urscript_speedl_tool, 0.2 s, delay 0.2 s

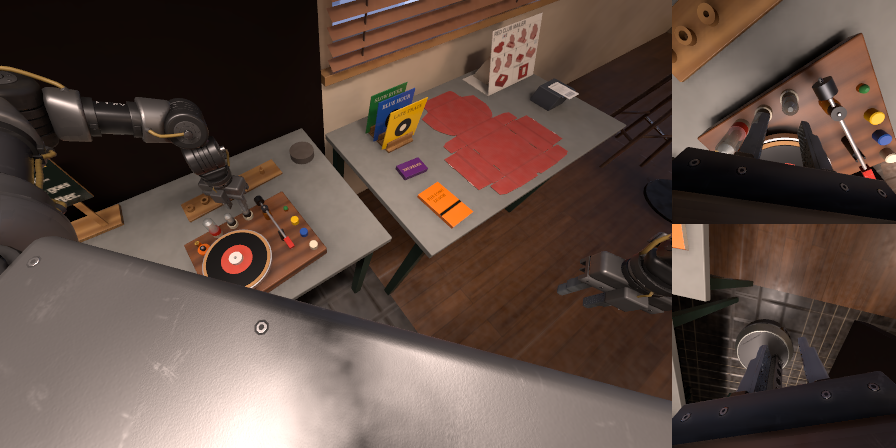R 490 502 116, -1 100 0, 85 0 -53, 38. L -302 618 411, 0 100 0, 99 0 -16, 39. Base. Camera 753, 0 87 49, 100 0 0

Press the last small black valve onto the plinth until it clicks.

speedl(in_tool([0.000, 0.000, 0.000, 0.00, 0.00, 0.00]), a=5) # right
rq_move(168) # right
speedl(in_tool([-0.136, -0.033, -0.175, -0.01, -0.02, 0.38]), a=5) # left
rq_move(165) # left
set_base([0.000, 0.000, 0.00])
